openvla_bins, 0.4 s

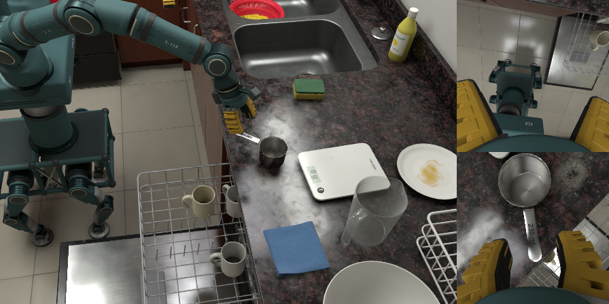R 41 -83 1299, 34 76 56, -48 65 -59, 49. L -187 -480 1458, -3 66 75, 17 75 -64, 87. Camera 1413, 3 -66 -75

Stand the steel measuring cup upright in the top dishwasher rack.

134 135 133 128 128 128 140 128 128 128 128 128 128 254
